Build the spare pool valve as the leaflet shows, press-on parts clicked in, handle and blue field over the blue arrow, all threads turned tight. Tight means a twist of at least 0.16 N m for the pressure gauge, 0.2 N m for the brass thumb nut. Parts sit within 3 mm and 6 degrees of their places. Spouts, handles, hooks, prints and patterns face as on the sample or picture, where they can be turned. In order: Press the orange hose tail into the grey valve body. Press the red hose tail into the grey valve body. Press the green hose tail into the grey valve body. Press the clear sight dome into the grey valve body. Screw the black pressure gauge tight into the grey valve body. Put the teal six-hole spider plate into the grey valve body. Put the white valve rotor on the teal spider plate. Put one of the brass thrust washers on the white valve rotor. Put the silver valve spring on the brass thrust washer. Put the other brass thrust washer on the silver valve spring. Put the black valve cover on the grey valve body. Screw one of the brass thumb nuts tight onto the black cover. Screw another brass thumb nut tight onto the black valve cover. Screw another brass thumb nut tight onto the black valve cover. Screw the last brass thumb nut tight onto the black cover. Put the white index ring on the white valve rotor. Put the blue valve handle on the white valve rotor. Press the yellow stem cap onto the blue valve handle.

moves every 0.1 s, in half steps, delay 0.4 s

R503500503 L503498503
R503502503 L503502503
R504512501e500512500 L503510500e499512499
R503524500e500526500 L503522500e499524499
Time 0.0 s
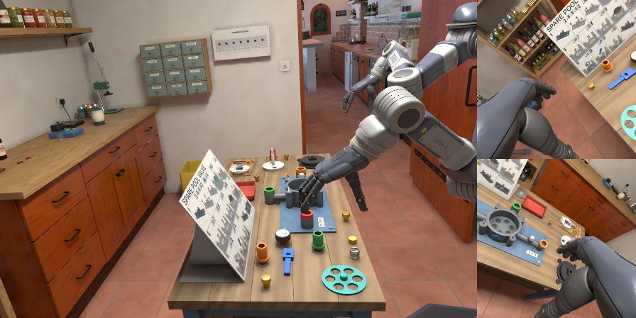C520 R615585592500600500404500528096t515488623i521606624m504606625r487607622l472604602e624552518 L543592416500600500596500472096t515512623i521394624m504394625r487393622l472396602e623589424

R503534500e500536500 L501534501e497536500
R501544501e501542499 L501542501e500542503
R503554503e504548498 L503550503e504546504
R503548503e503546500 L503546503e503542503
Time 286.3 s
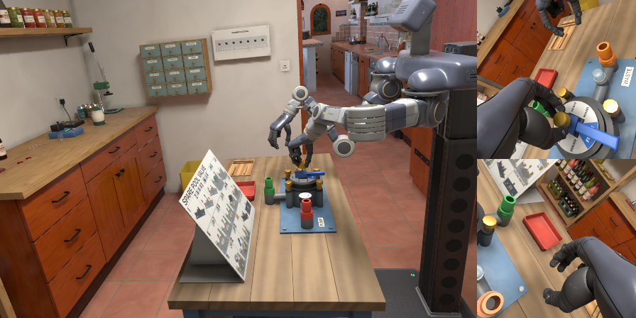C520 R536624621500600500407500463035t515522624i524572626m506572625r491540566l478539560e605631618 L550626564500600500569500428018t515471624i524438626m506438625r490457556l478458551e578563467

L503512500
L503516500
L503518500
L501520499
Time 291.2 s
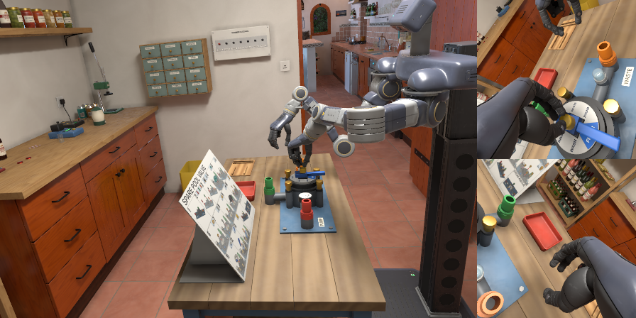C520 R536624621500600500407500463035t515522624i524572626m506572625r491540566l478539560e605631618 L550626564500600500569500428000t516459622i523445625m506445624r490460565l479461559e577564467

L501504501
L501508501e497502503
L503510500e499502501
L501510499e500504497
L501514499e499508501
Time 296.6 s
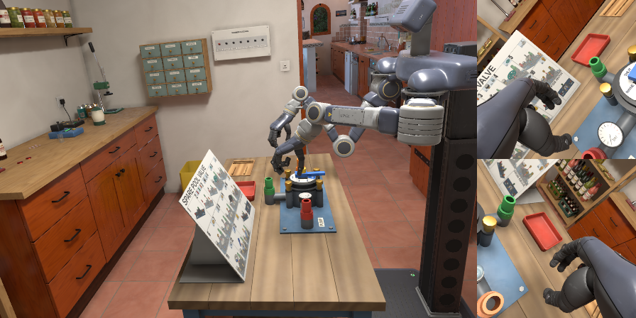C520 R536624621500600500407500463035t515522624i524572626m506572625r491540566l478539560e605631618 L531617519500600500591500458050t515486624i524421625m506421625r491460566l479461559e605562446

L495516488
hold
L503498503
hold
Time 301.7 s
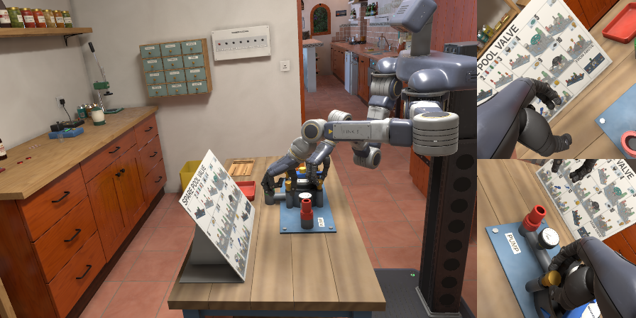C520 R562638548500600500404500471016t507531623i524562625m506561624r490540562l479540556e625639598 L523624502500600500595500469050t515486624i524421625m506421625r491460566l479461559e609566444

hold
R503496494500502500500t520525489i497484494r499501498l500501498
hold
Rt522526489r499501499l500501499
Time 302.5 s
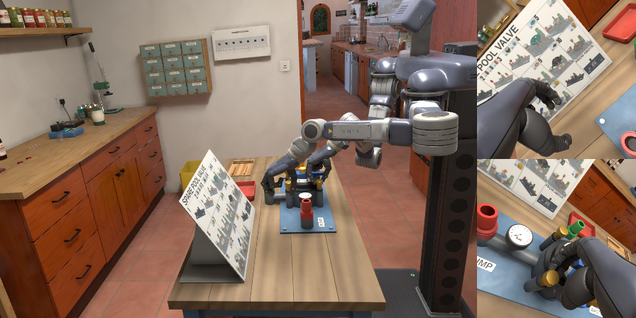C520 R562638549500600500402500522011t506534622i525562624m506559624r490542556l478542551e624637592 L523624502500600500595500469050t515486624i524421625m506421625r491460566l479461559e609566444

R501454496500494500500t501496499i500502499m500503499
R503456505500474500500t501496500i500504500m500503499
R504468517500454500500t504492501i500506500m500508500r500500503l501500501
R504480522499444499500t507493502i499505501m500507501r500499504l501499505
R504488525499442499500t507495502m500505501r500500507l501499504
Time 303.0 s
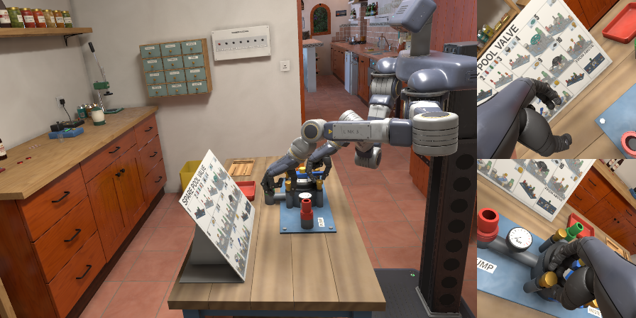C520 R563633548500600500402500520016t505532622i525564625m506562624r490541557l478541551e622635590 L523624501500600500595500470050t515486624i524421625m506421625r491460566l479461559e609566443

R503492524500440500500t505497502r500500505
R504494522500440500500t503499501m500501501r500500504l500500502
R506496524500440500500
R506496524500440500500r500500502l500500502
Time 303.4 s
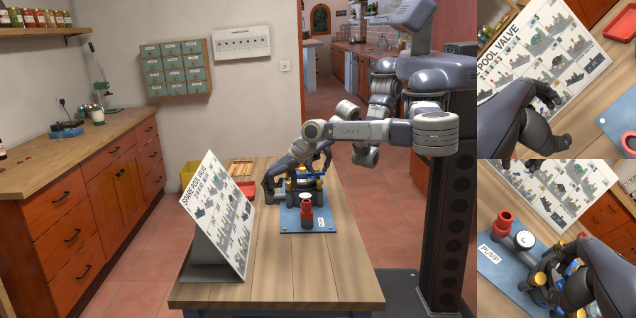C520 R563628552500600499402500481031t511524623i524570625m506569625r490540561l479540555e621636595 L523624502500600500595500469050t515486624i524421625m506421625r491460566l479461559e609566444

R504496525500440500500t501500500l500500502
R504496525500440500500
R506496524500440500500
R506496524500440500500l501500501e478490504
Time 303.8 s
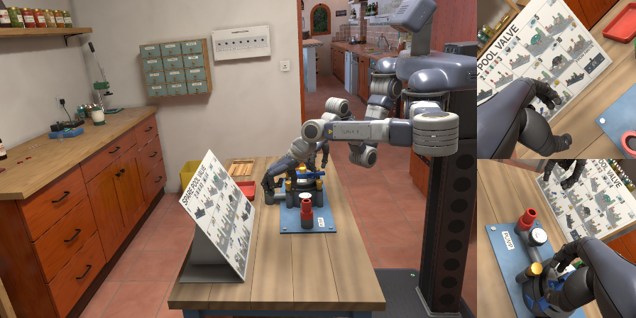C520 R564627557500600500420500440033t514523624i524570625m506570625r490540565l478540557e620637601 L523624502500600500595500469050t515486624i524421625m506421625r491460566l479461559e609566444

R506498524500442500500
R504498522500440500500
R503496524499440501500e456482549
R504498525499440501500e448478582
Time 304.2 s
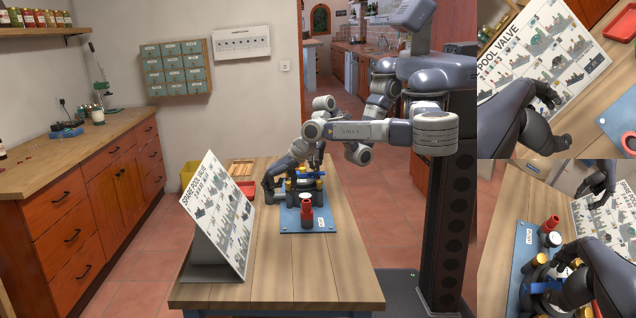C520 R564627562500600500455500411033t515523624i524570625m506570625r490540566l478540559e615636603 L523624502500600500595500469050t515486624i524421625m506421625r491460566l479461559e609566444

R506500527500442500500e450472586
R507500525500442497500e455464578
R506500524500440497500e456458570
R506502524500440500500e458454565
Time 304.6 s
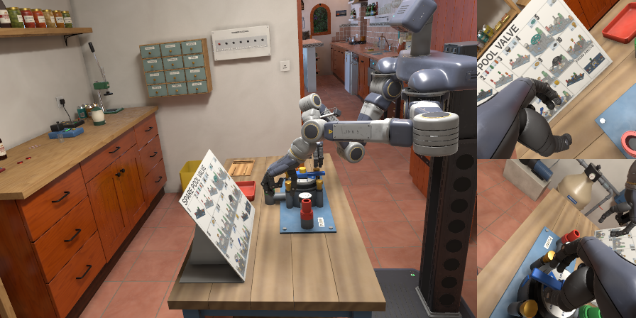C520 R564626567499600500500500400033t515523624i524570625m506570625r490540566l479540559e607632613 L523624502500600500595500469050t515486624i524421625m506421625r491460566l479461559e609566444

R506502524500442500500e461450559
R504504522499442499500e462444552
R505508521499442499500e466442542
R505514518500444500500e469444531
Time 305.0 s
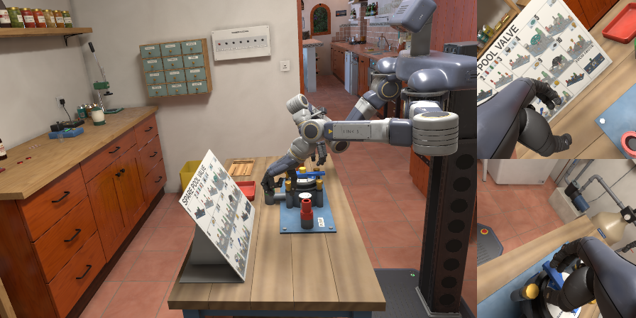C520 R565627572500600501544501410033t515523624i524570625m506570625r490540566l479540559e597624628 L523624502500600500595500469050t515486624i524421625m506421625r491460566l479461559e609566443

R503526511500456500500e479458521
R502536504500472500500e488476513
R501538501e496488513
R503534500499496501500e501492514
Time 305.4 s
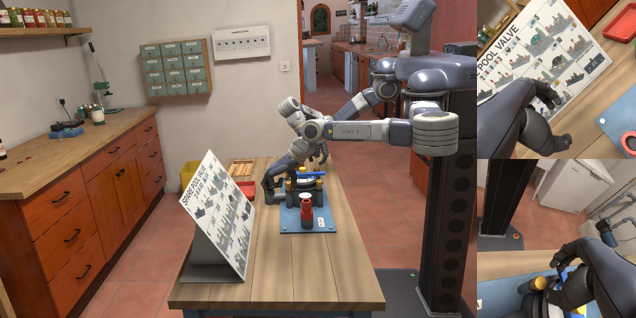C520 R566629576500600500578500437033t515523624i524570625m506570625r490540566l479540559e590611638 L523624502500600500595500469050t515486624i524421625m506421625r491460566l479461559e609566443

R503520503e502494510
R503506503
hold
hold
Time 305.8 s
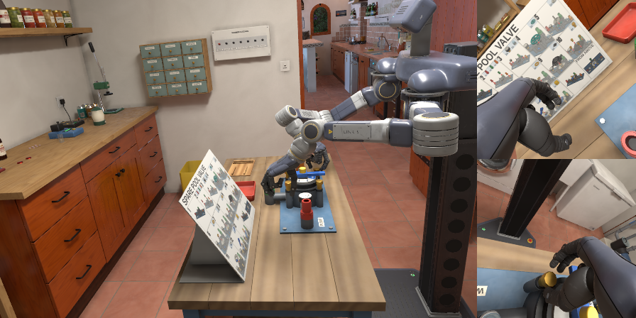C520 R566637576500600500586500448033t515523624i524570625m506570625r490540566l479540559e588608641 L523624502500600500595500469050t515486624i524421625m506421625r491460566l479461559e609566443

R501498501500482500500e483474495
R501498501500462500500e470450492
R501498501500454500500e465440488
R503498500500458500500e471446485
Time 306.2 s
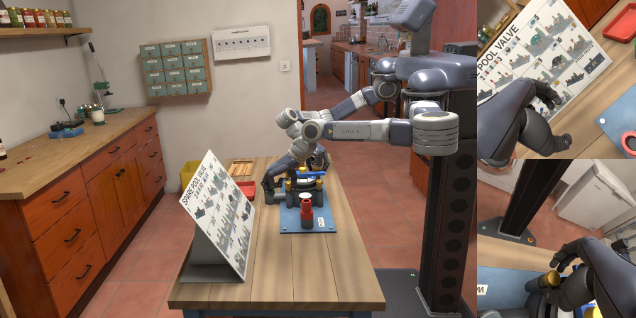C520 R566638576500600500586500448033t515523624i524570625m506570625r490540566l479540559e589607642 L523624502500600500595500469050t515486624i524421625m506421625r491460566l479461559e609566443

R501498501500474500500
R503500503
hold
hold
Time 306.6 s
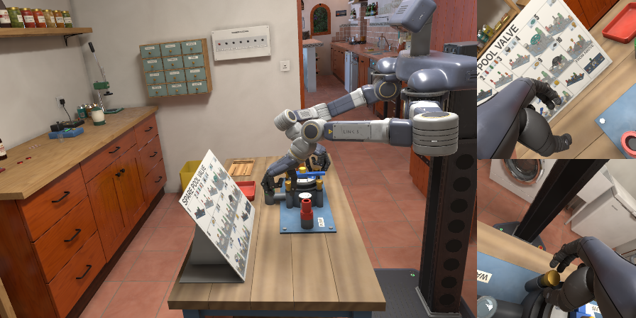C520 R566638576500600500597500477033t515523624i524570625m506570625r490540566l479540559e582596640 L523624502500600500595500469050t515486624i524421625m506421625r491460566l479461559e609566443

hold
hold
R501498501500504500500t500505500i500495500m500495500e497490503
R501498501500506500500e496484507
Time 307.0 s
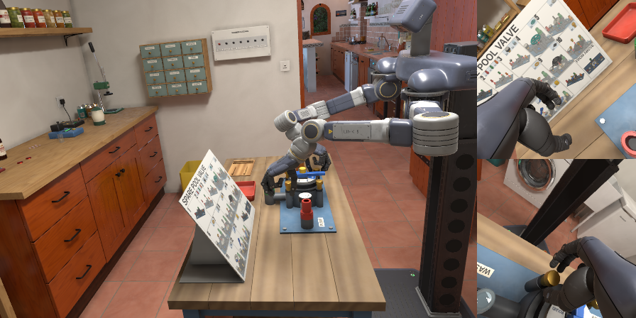C520 R566638577500600500598500480033t515523624i524570625m506570625r490540566l479540559e582595639 L523624502500600500595500469050t515486624i524421625m506421625r491460566l479461559e609566443

R503498503500506500500i500495500m500495500e498486509
R503500503500506500500t500504500i500495500m500494500e499486510
R503500500500508500500t500499500i500495500m500495500e500490508
R503498500500512500500i500499500m500497500e501488511
R501498501497526500500t501512497i499495498m500495497r500500499e506490524
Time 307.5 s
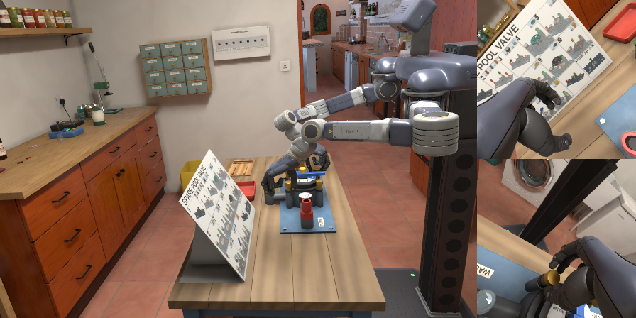C520 R566638576500600500597500478024t515527624i524566625m506566626r490540566l479540559e581593641 L523624502500600500595500469050t515486624i524421625m506421625r491460566l479461559e609566443

R500500503499542501500t503527491i498490496m500490495r500500497l500500498
R502500504500564500500t504534486i497484494m499485492e528514552
R503500503500584500500t505531487r500500497l501500497
R504500501499592501500t508531487i497484494m499483492r500500497
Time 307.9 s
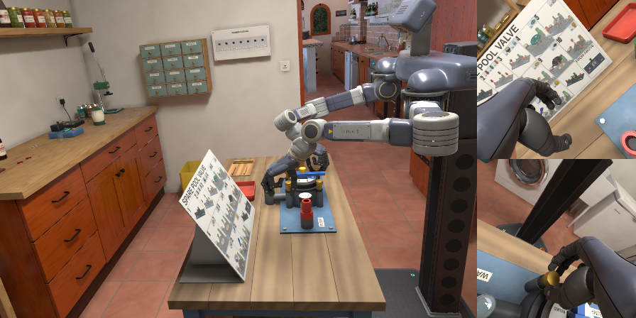C520 R566638576500600500595500469022t515526624i524564626m506563626r490540566l479540559e582590644 L523624502500600500595500469050t515486624i524421625m506421625r491460566l479461559e609566443

R503498500499592501500t512530488l501501498
R501498501500594500500t515530488r500500497l500500498
R503498503500590500500
R504496504499574499500t519529489i497484494r500501497l500500498
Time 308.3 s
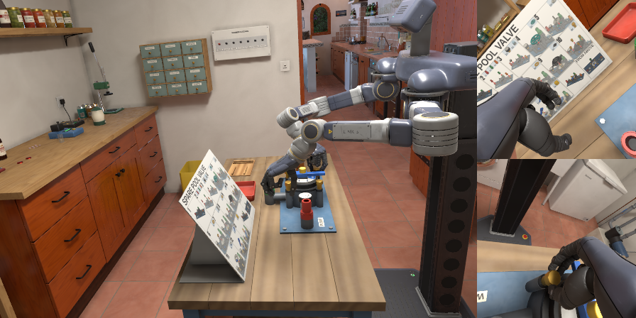C520 R566638577500600500567501425016t507531623i524562625m506562625r490540563l479540556e591595657 L523624502500600500595500469050t515486624i524421625m506421625r491460566l479461559e609566443

R507496504499554499500
R510496504500528500500t520526489i497482493r500501498l500501498
Rt520525488m499491495r500501498l500501498
Rt512527488i497481494m499489496
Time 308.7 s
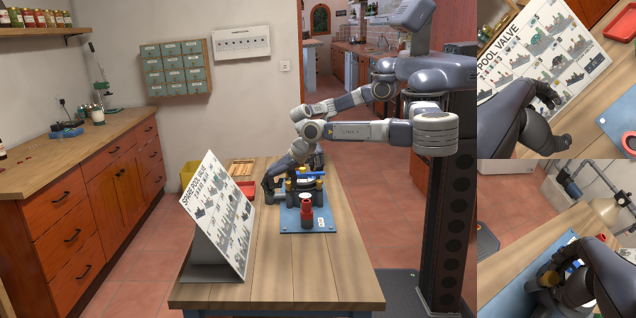C520 R565638576500600500506500400011t505535622i524561625m507559624r490540560l479540554e601600667 L523624501500600500595500470050t515486624i524421625m506421625r491460566l479461559e609566443

hold
Rr499501499l500501499
Rt511516494i496488496m500499499r500500501l500500501
R517494502t509495501i498500498m500511501r500499504l500499503
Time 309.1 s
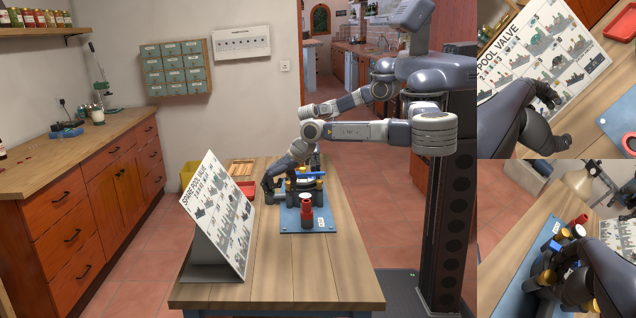C520 R564638576499600499487499401005t507537622i525562625m506553621r490541557l478541552e604601669 L523624502500600500595500470050t515486624i524421625m506421625r491460566l479461559e609566443

R519474503t509482504i499509500m500519503r500498508l500499505e490480502
R517448502t510480504i500510499m500519503r500499507l500499504e483468504
R509420502t507483503i499509500e476456500
R501402501t501493501i499504500m500504501r500500502l500500502e470448495
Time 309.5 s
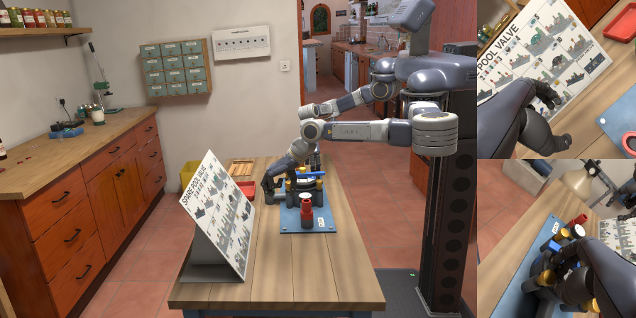C520 R564638576499600499486499401001t506541621i526562626m506552622r490542557l478541552e604601669 L523624501500600500595500469050t515486624i524421625m506421625r491460566l479461559e609566443

R500414500t499499500i499500500r500500502e476452497
R500440500l500500502
R501468501l501499502
R504488501l501499502
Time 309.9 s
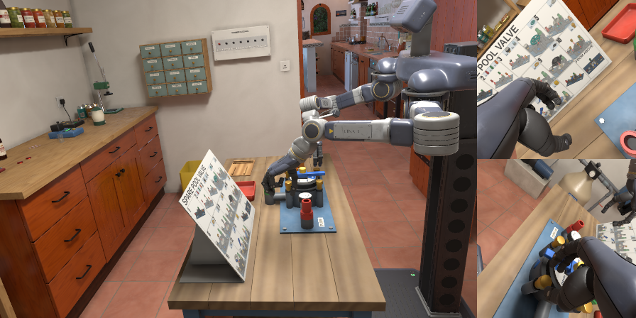C520 R566624577500600500487499401036t516521625i524572625m506572625r490540565l478540556e599592669 L523623502500600500595500469050t515486624i524421625m506421625r491460566l479461559e609566444

hold
hold
hold
hold
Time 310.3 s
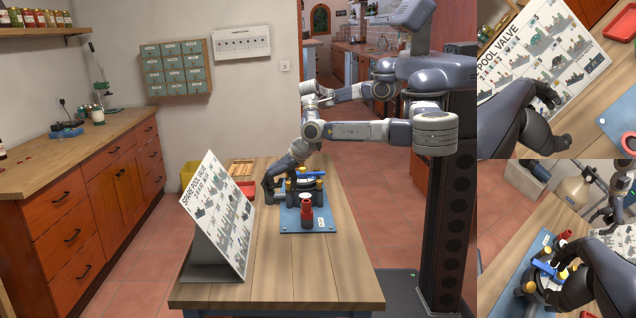C520 R566613576500600500488500401036t515521625i524572625m506572626r490540566l478540559e597587669 L523624502500600500595500469050t515486624i524421625m506421625r491460566l479461559e609566444

R500502503
R500502503
hold
hold
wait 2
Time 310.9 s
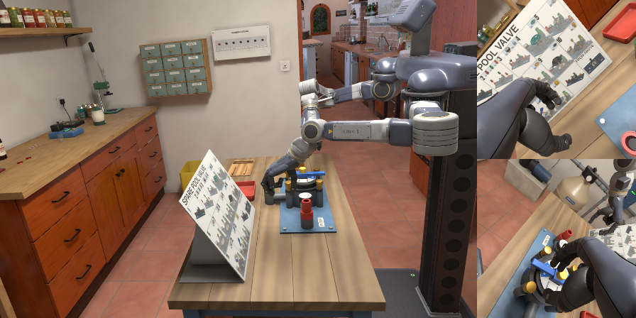C520 R566613577500600500488500401036t515521625i524572625m506572626r490540566l479539559e597587669 L523624502500600500595500469050t515486624i524421625m506421625r491460566l479461559e609566443

hold
hold
hold
hold
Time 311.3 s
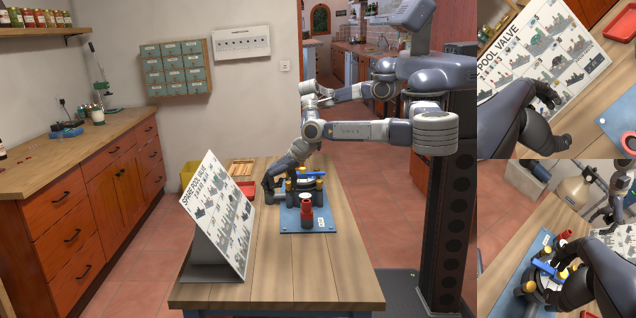C520 R566613577500600500488500401036t515521625i524572625m506572626r490540566l479539559e597587669 L523624502500600500595500469050t515486624i524421625m506421625r491460566l479461559e609566443

hold
hold
hold
hold
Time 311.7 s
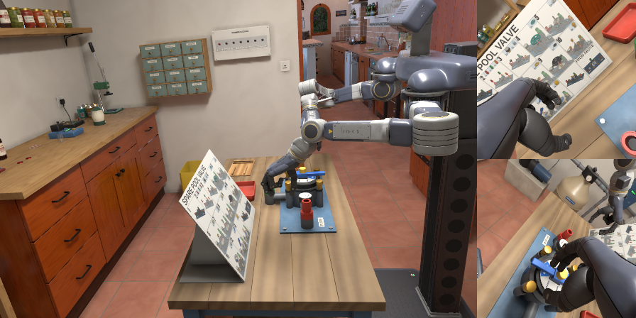C520 R566613577500600500488500401036t515521625i524572625m506572626r490540566l479539559e597587669 L523624502500600500595500469050t515486624i524421625m506421625r491460566l479461559e609566443

done
